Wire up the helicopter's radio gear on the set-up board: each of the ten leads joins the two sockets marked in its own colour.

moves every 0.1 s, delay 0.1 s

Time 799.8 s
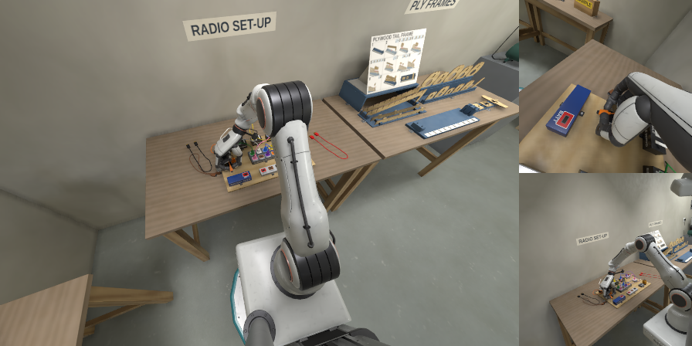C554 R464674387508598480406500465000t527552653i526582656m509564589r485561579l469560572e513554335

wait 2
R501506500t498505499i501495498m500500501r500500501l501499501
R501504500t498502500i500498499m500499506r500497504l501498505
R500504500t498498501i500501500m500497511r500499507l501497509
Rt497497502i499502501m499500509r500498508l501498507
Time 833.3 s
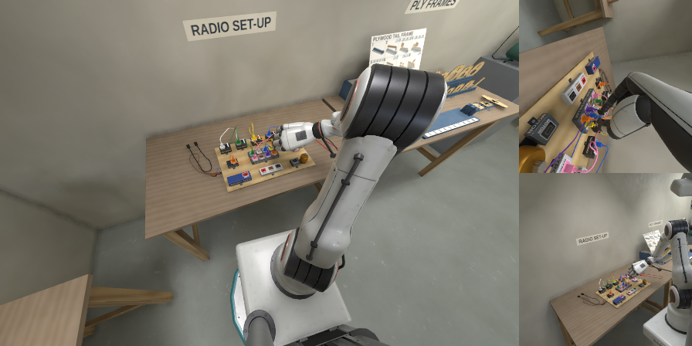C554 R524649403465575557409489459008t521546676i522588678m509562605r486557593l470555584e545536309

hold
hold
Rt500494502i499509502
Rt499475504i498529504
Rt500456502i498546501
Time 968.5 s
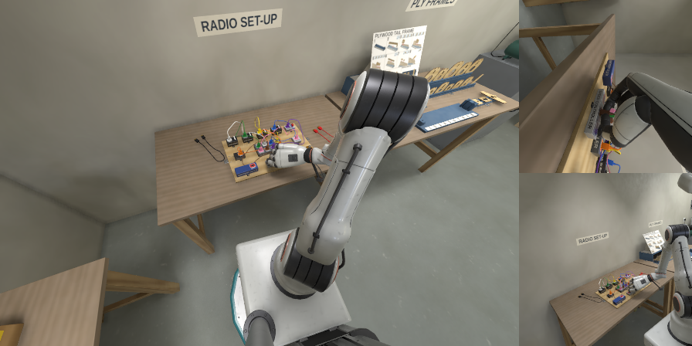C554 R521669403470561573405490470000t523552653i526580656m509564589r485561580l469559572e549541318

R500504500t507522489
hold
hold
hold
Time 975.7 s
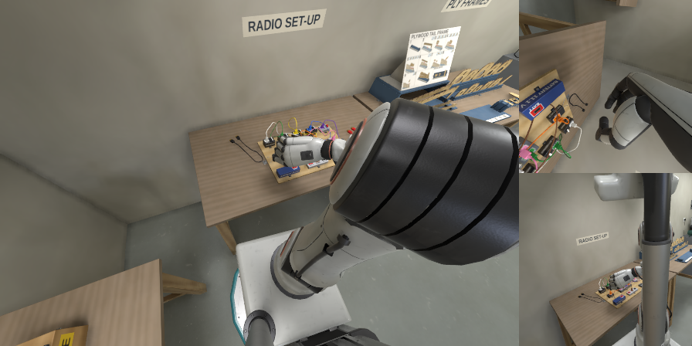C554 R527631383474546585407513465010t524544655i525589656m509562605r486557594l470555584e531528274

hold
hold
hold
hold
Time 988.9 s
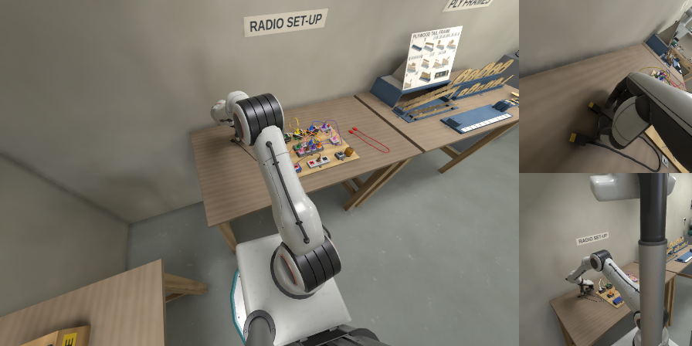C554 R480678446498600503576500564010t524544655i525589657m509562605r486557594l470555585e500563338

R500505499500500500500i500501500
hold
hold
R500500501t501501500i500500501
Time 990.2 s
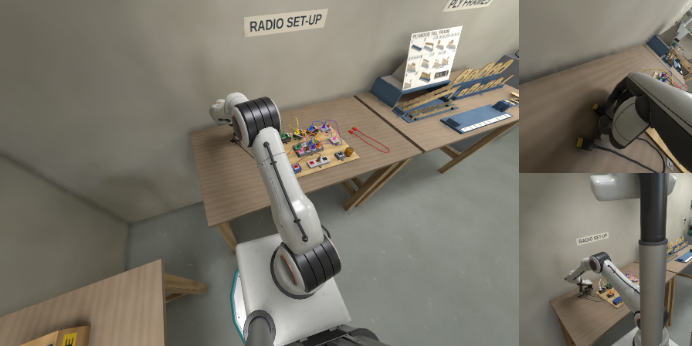C554 R478679449498600503576500564007t524546654i525587655m509562605r486557594l470555585e499566340

R501503499i499504502
R499500500499504500500i499504503
R498498502499508500500t500497502
R496499504500509500500t500499501i499504503
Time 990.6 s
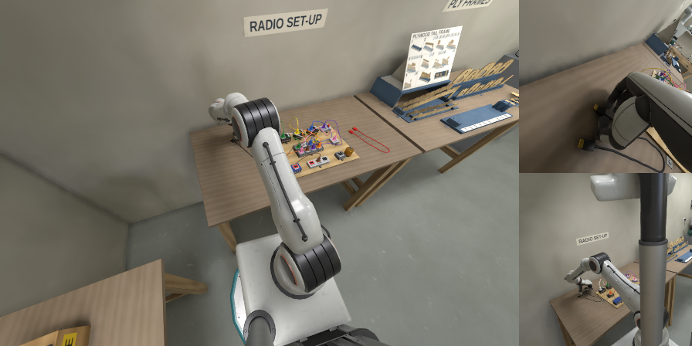C554 R477678449498600503579500561011t525543655i525589656m509562605r486557594l470555585e498567340

R495501504500509500500t500501500i499503502
R496504502
R499506500
R500506499i499501501
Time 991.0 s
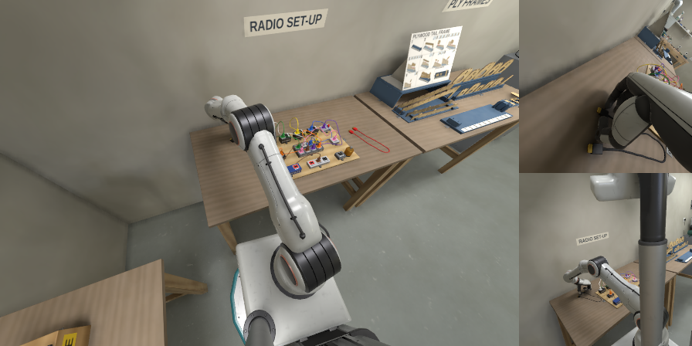C554 R476678451498600503585500553011t525544655i525590657m509562605r486557594l470555585e496573343

hold
hold
Rt500505500i500496501
hold
Ri501495501
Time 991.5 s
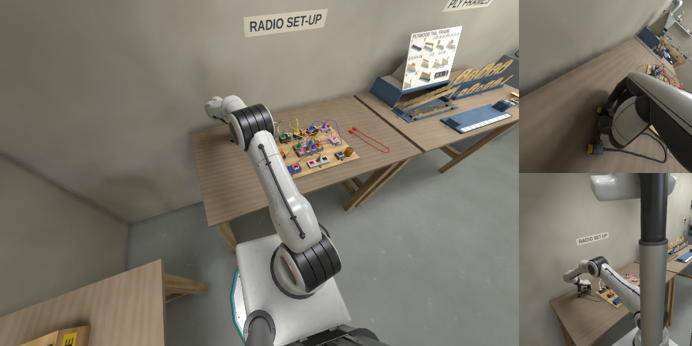C554 R476679451498600503585500553006t525547655i525588656m509562605r486557594l470555585e496573343

Rt500502500i501496501
Ri500496501
Rt500497500i499501501
Rt500500499i500499499m500500499r500500499l500500499
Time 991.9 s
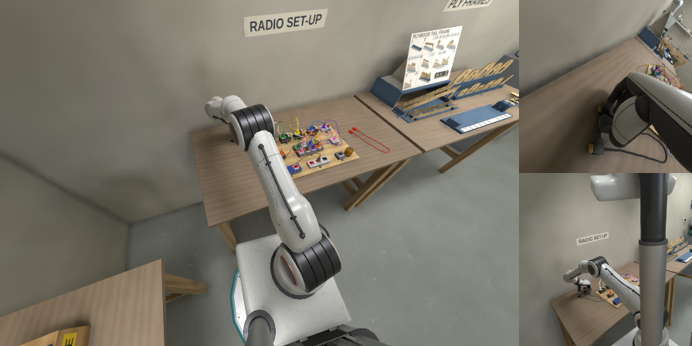C554 R476679451498600503585500553003t524549654i526584656m509562605r486557594l470555585e496573343

Rt501504498i501496498m500500496r500500496l501500496
Rt501506498i501494498m500500495
Rm500500495r500500496l501501496
R502501498t501506498i501495499m500500496r500500496l501501496
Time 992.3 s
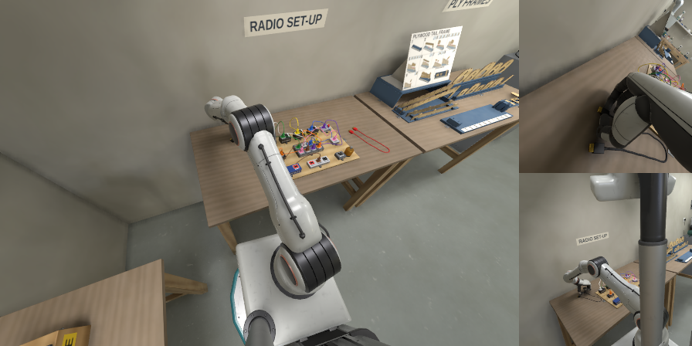C554 R475679451498600503584500554002t525549653i526583654m509562600r486557590l470556581e496573343

R502497498m500500496r500500496
R502492499i500494499m500500496r500501496l500501497
R501487499t500507498i500494498m500500496r499501496l500501497
R501482500i501493498m500500496r499501496l500501497
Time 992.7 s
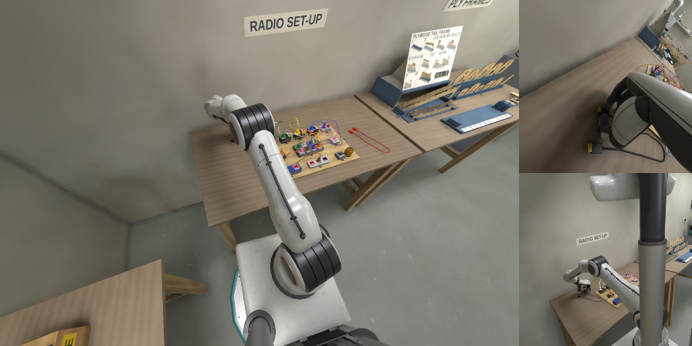C554 R476677450498600503584500554002t525549653i526583656m509562595r486557585l470557577e496572342

R501479499m500500496r499501496l500501497
R501482499
R501491499i501493497m500501497r500502498l500501498
hold
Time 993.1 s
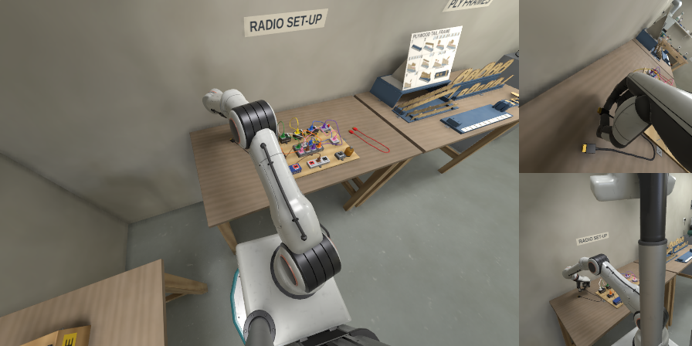C554 R476670450498600503584500554002t524549654i526583656m509562591r486558581l469558573e497569341

hold
Rm500501500r499502499
R501497499
R501485497502500499500
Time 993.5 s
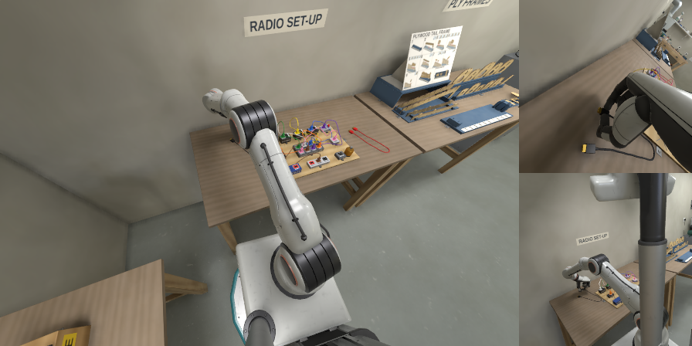C554 R476670450498600503584500554002t524549654i526582656m509564589r485561580l469559572e497569341

R501471494505500498500
R499461491512500492500
R498459488519501485500
R496462488522499483500
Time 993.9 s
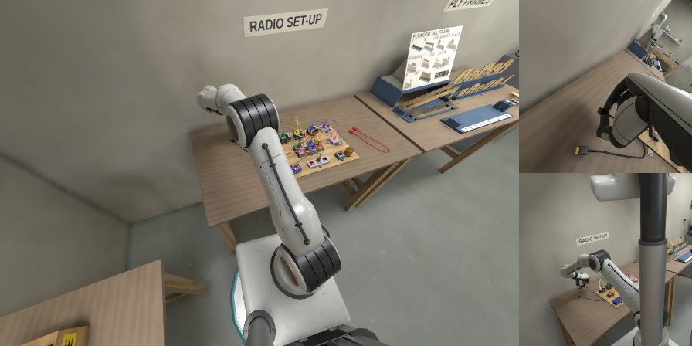C554 R476657448506599516584486552002t524549654i526582656m509564589r485561580l469559572e497562335

R497467490523497484500
R499473491523494485500
R499477491522491486500
R500479491521489488500
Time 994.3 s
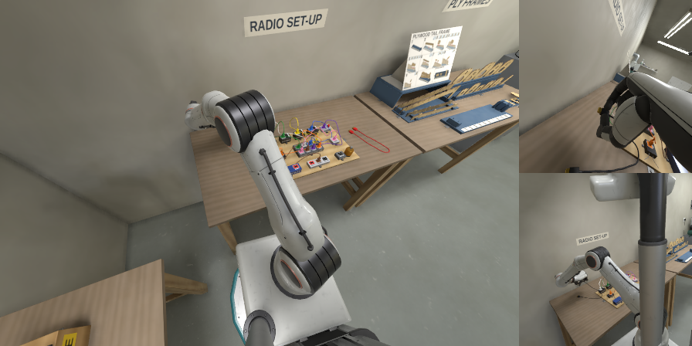C554 R476641446526581553571447546002t524549654i526582656m509564589r485561580l469559572e493554324

R501481492521487489500
R502482493519485491500
R503484493517484493500
R504485493515483495500
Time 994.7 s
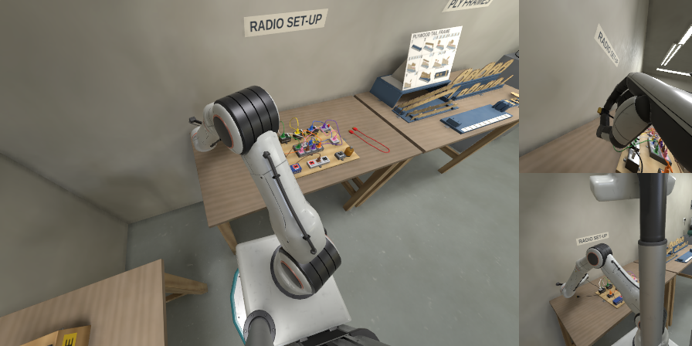C554 R476632444521558578553426541002t524549654i526582656m509564589r485561580l469559572e496549320

R504486494513482496500
R505487494511482498500
R506487494510481499500
R506487495509481500500
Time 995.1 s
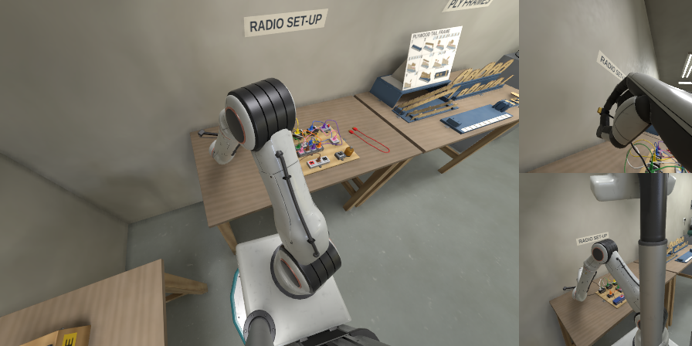C554 R476626443503545589540417540002t524549654i526582656m509564589r485561580l469559572e501546318

R506487495508481501500
R506487495507482502500
R506488495506482502500
R506488496506482502500
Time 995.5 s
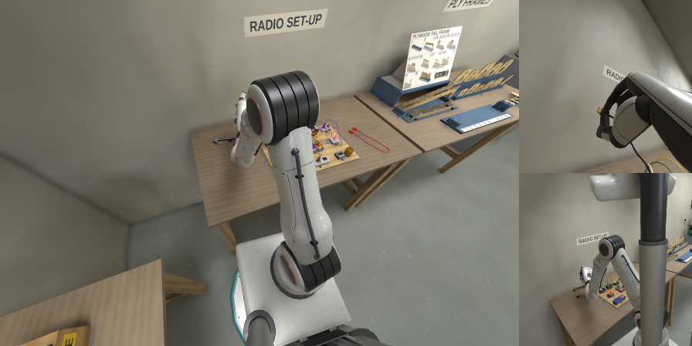C554 R477619441474533591528413540002t524549654i526582656m509564589r485561580l469559572e512542319

R506488496505482502500
R506488497504481502500
R506487497504481502500
R506488497504481501500t502507498i501493496
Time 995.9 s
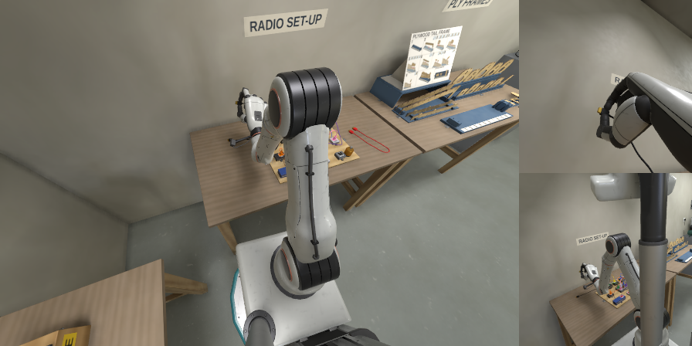C554 R477614439451527583520411541002t524549654i526582656m509564589r485561580l469559572e519542320

R506488497503481500500
R506488497503480499500
R506487497504479497500
R505488498504480495500
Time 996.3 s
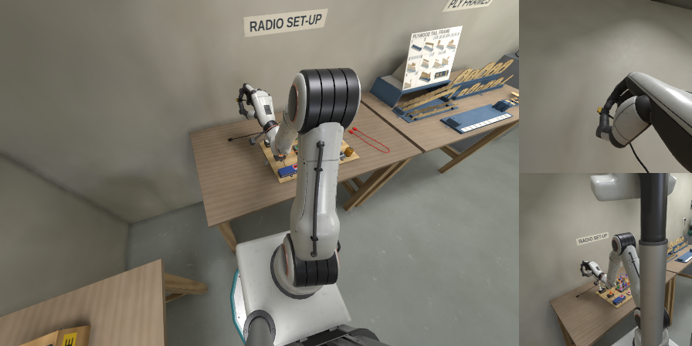C554 R477609437429524566507409541003t525549654i526582656m509564589r485561580l469559572e527542323

R505487498504479494500
R504486497504479491500
R504485497504479489500
R503485496504480487500
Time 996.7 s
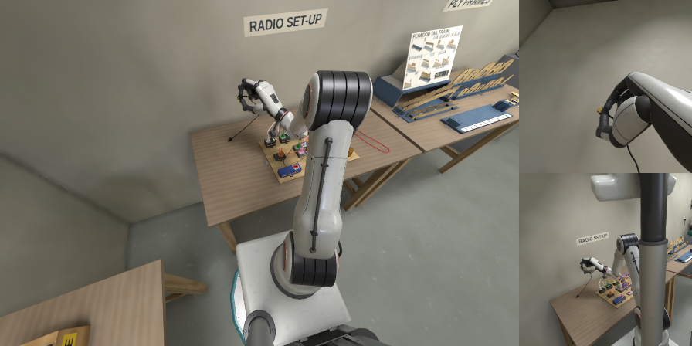C554 R478604435415530542484407534003t525549654i526582656m509564589r485561580l469559572e535545326

R503486497505480484500
R502485496505481482500
R502485495505483481500
R501484494506485479500
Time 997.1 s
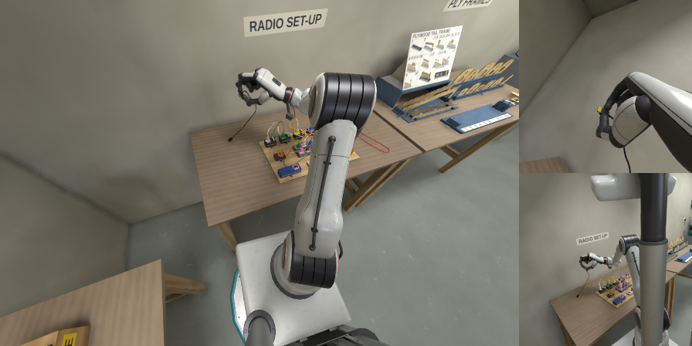C554 R479600432415550519453413518003t525549654i526582656m509564589r485561580l469559572e538547329

R500483493506486477500
R498482491505486474500
R497483490505488472500
R497482490506490471500
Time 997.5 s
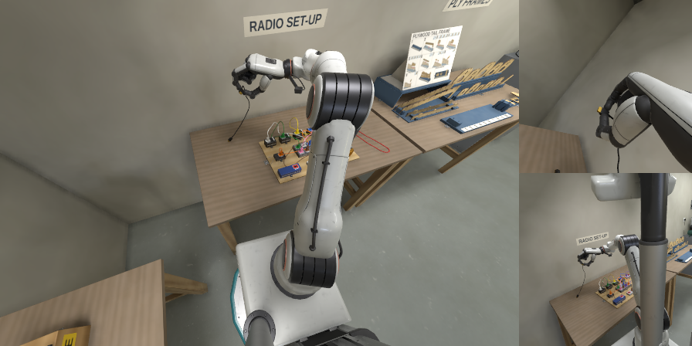C554 R479595428436577507423436498003t525549654i526582656m509564589r485561580l469559572e537547329

R497481488506492471500
R497481487506495471500
R497481486506496472500
R499479484506498476500
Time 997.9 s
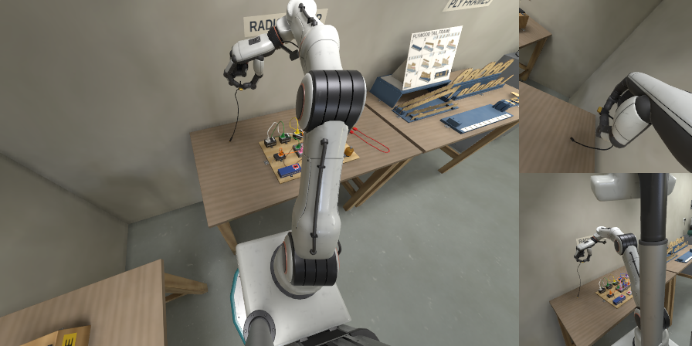C554 R480587423479597510403481484003t525549654i526582656m509564589r485561580l469559572e529543324

R500477482506499481500
R502478482505499490500
R503481485503500497500
R503489491
